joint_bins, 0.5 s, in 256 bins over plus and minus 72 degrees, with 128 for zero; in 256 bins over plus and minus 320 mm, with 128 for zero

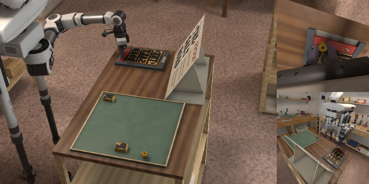R joints -108 92 80 109 85 98 151, 518 382 47, 1 0 -100, -47 88 0, 23. Torso joints 612. Base. Camera 1181 -1363 1226, -25 75 -61, 96 28 -5

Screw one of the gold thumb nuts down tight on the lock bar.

128 128 128 128 128 128 117 89 128 128 128 128
